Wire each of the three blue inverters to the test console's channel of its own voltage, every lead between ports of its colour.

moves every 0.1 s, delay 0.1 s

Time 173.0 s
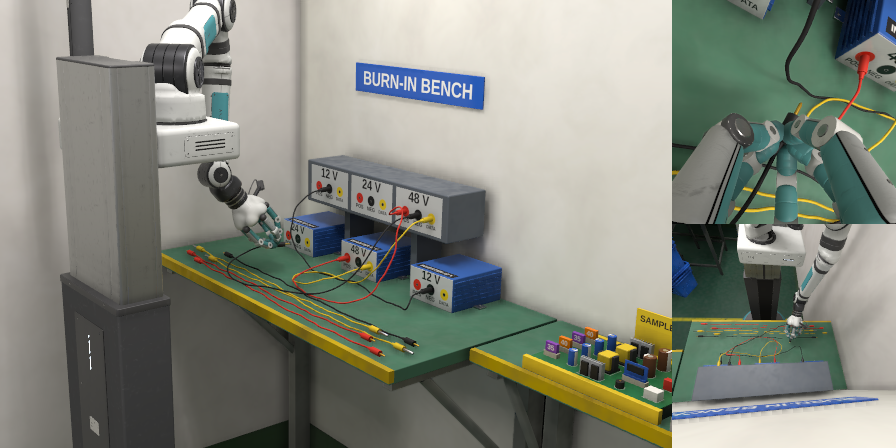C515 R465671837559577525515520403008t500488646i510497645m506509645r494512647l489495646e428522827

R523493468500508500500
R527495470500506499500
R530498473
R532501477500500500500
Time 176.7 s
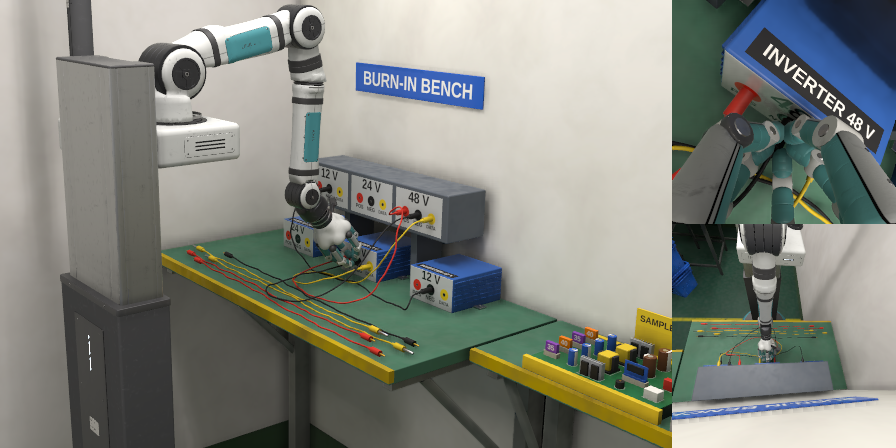C515 R515679827550576541542520412011t500489645i510497645m505509645r488513648l483496648e481530799

R503500502t500494501i506498501m505504501r502500498l501499498
R501501500t500491501i509497501m507507501r500503498l497498498
R498502498i508497501r499503499l496498499
R495501496i508497501m504505501r499503499l496498499
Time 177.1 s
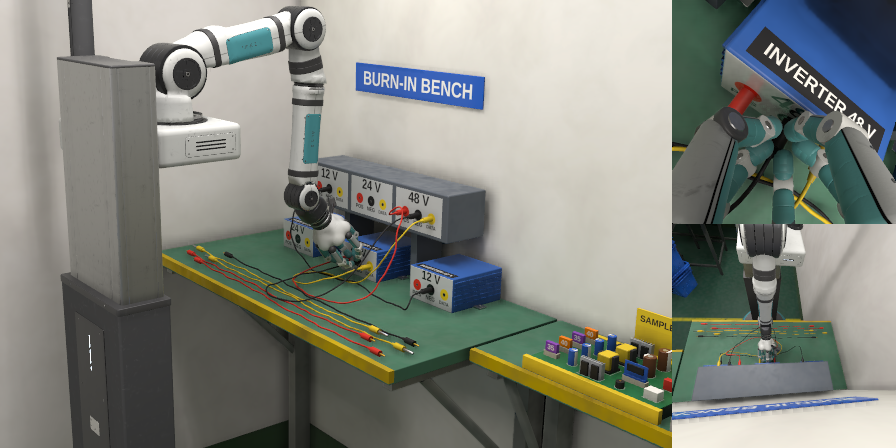C515 R515679827551575542542521412020t500482646i514496645m510514646r489515646l483494646e481531799

R493498494i507497502r499502500l497499500
R490492490500501500500i505498501l499500500
R487486485500503500500i501500500
R484481476500506500500i499500500
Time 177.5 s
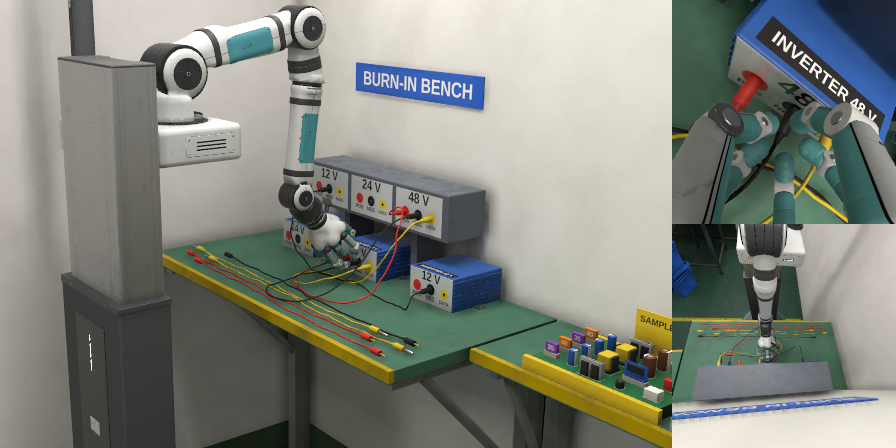C515 R512677824552574542541521411026t500479646i522493647m512517646r488517646l480493646e481530799

R481478467500509500500
R481479459500513500500
R483481455500516501500
R487483454499517501500
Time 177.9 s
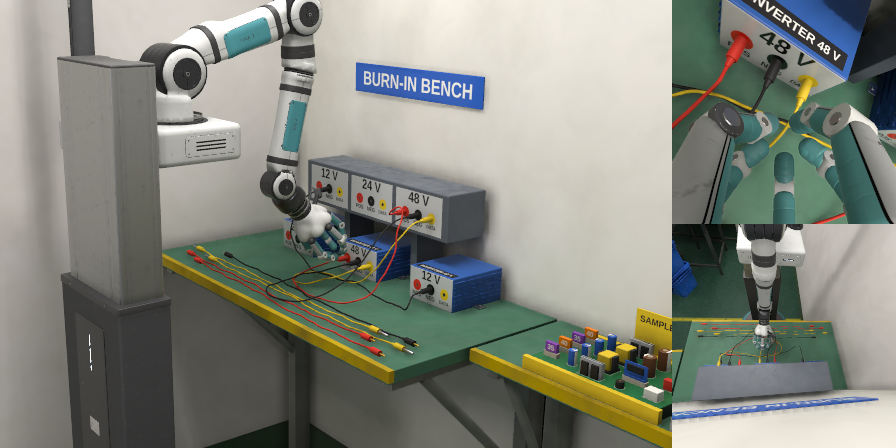C515 R504669809558575533526521406026t500479646i520493646m512517646r488517646l480494646e479522798

R490486454499517500500
R494489455500518500500
R497491456500519500500
R500493458500519501500
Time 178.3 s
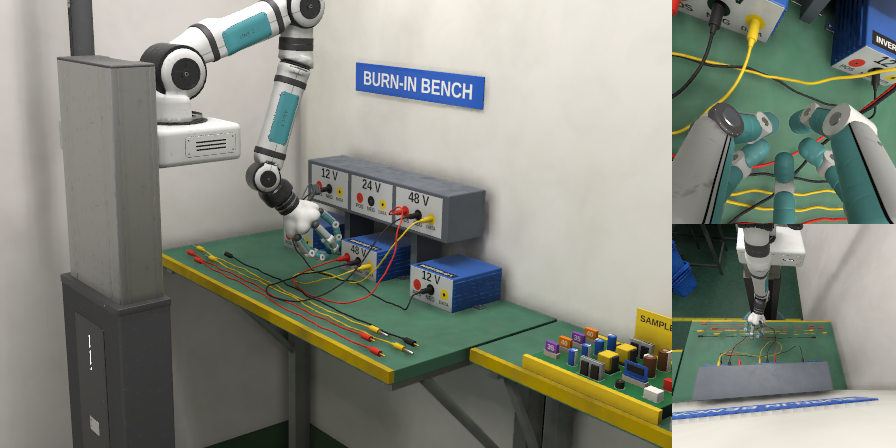C515 R500663788564575516500521402026t500479646i520493646m512517646r488517646l480494646e480517793

R503495460500518501500
R506498461499518500500
R509499462499518500500
R512500464500518500500
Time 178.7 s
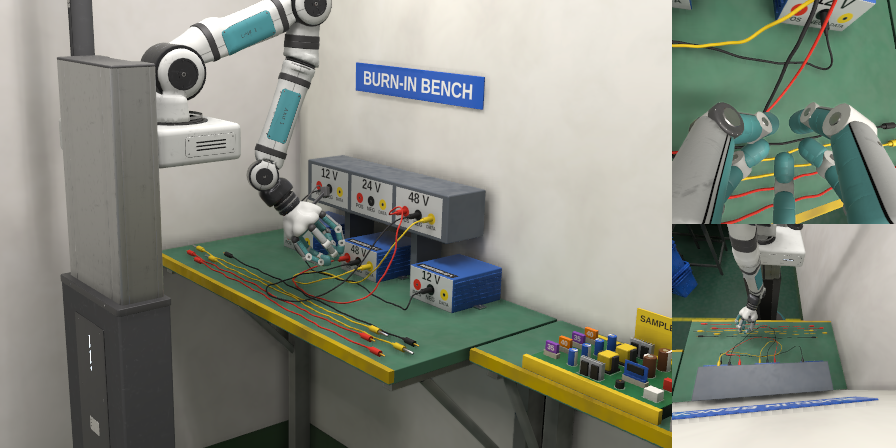C515 R502661770565576498473520406026t500479646i520493646m512517646r488517646l480494646e484516786

R514501465500519500500
R516503466500519500500
R518503467500518500500
R519504468499518500500
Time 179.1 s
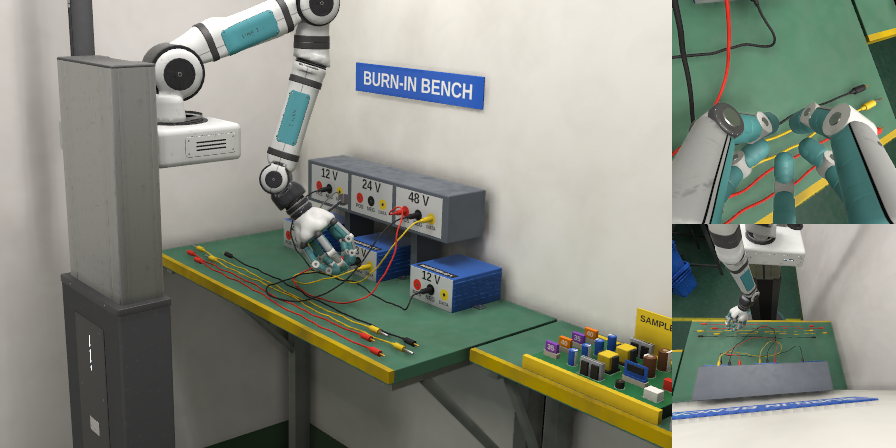C515 R509663755561576480448521417026t500479646i520493646m512517646r488517646l480494646e489515776

R520506469499518500500
R522508470500518500500
R523508471500518500500
R525509472500518500500
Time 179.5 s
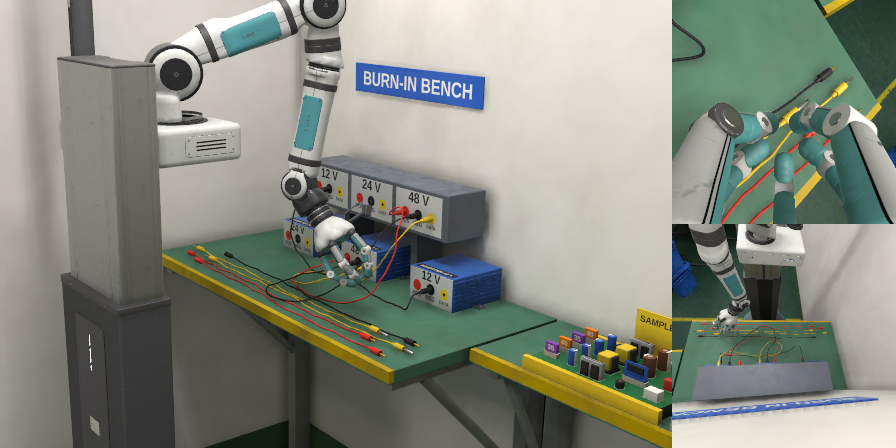C515 R518666741554576464427520435026t500479646i520493646m512517646r488517646l480494646e493516766

R526511473500518500500
R526512476500517500500
R524513481500515500500
R520511487500512500500
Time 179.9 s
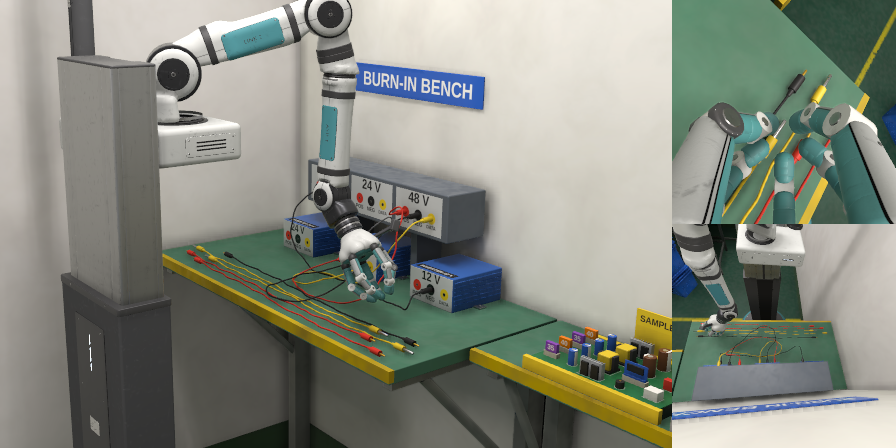C515 R529671729542577451412520456026t500479646i520493646m512517646r488517646l480494646e496521759

R514508491500508500500
R508504496500504500500
hold
R499499500
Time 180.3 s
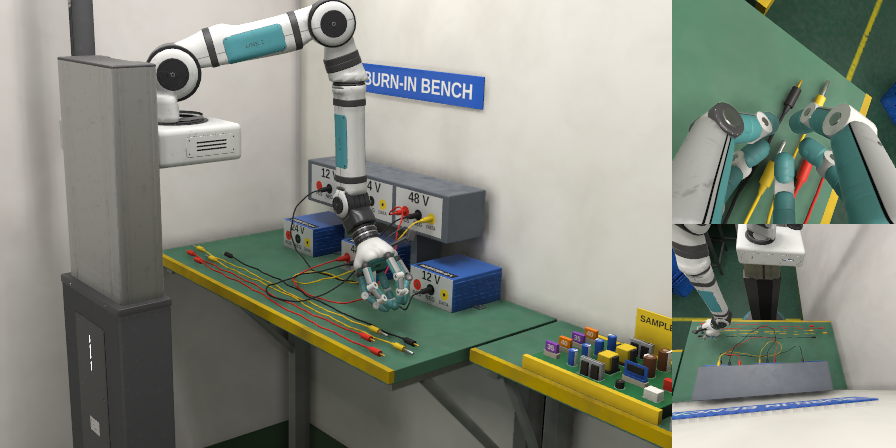C515 R535675726536577447408520466026t500479646i520493646m512517646r488517646l480494646e498525757

hold
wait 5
R501501494
R504502488
R507505482
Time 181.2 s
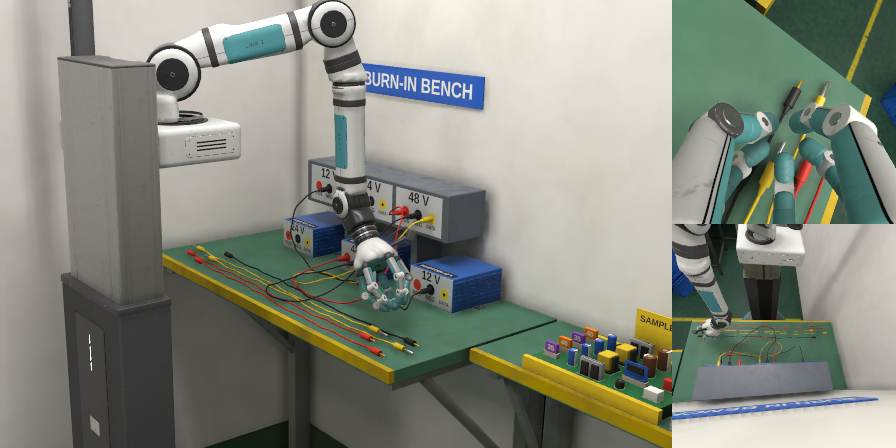C515 R535675725537577447408520466026t500479646i520493646m512517646r488517646l480494646e498526756

R509508479500499500500
R509514479
R509518481
R506520487
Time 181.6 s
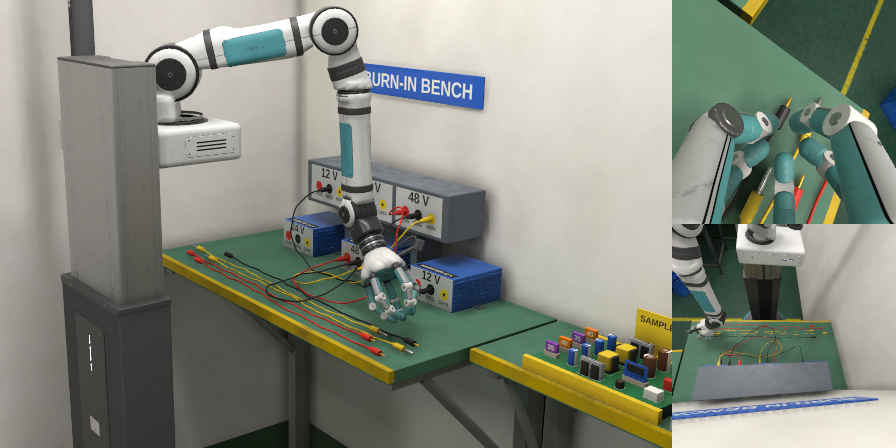C515 R539679716537577448409520465026t500479646i520493646m512517646r488517646l480494646e500530749

R503518493
R500514497
R499510499t500501500i499501500m499499500r500499500l501500500
R499505500t500505500i495502500m497496500r502496500l505501500
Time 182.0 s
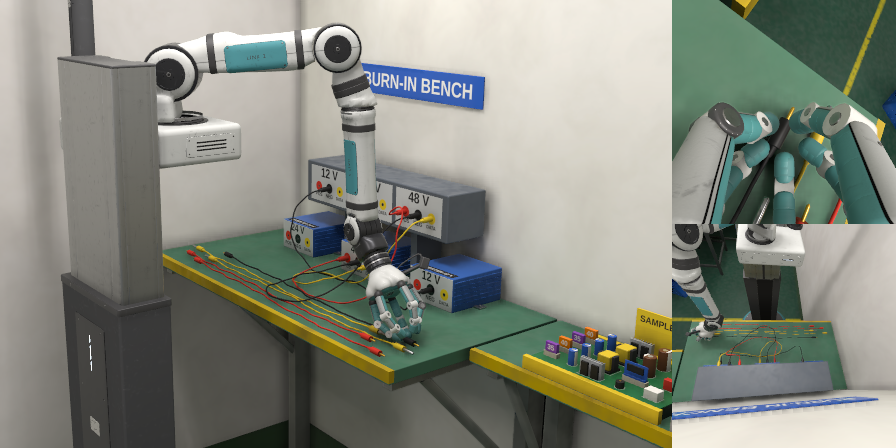C515 R541687713537577448408520465026t500479646i520493646m512517646r488517646l480494646e502538745

R498502501i492503500m495493500r503494501l506503501
R498502501t500505500i495502500m497496500r501497501l503502501
R498502501t500505500i495502500m497496500r498501501l498501501
R499502500t500503500r498499500l499502500
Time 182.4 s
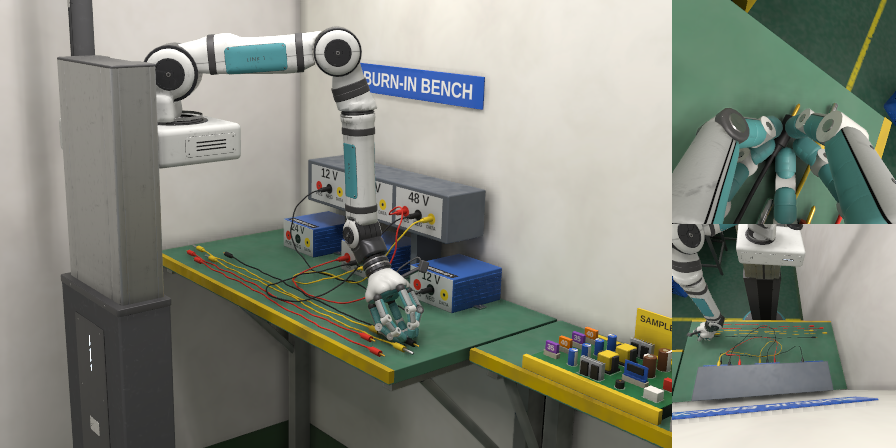C515 R541689713537577448409520465015t500484647i514495647m509512647r493513646l486494647e502540746

Rt500502498i495501497m497496497r501495498l504503498
R498498500t500503497i493502495m496494495r502492497l506504497
R498494500r502493497l506504497
R499489500t500500499i499501499m499499499r500496499l503503499
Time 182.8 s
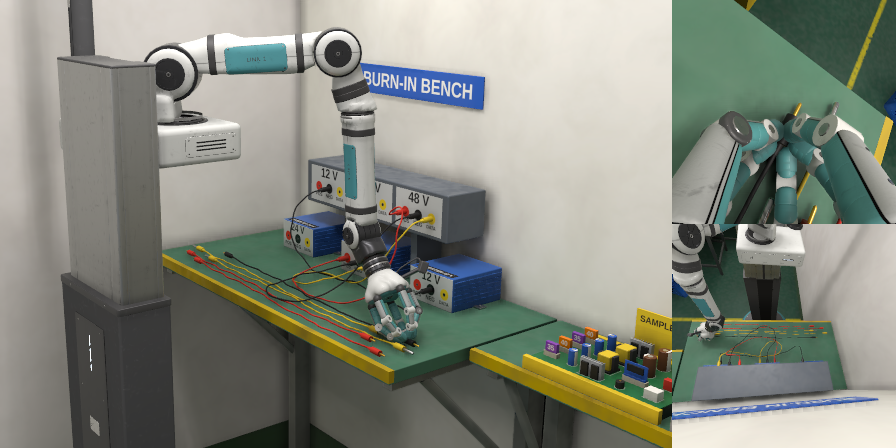C515 R541689713537577448409520465010t500487645i510496645m507509645r494512646l488494646e502540746

R499485500
R499483500
R499484500t500501500
R500490500
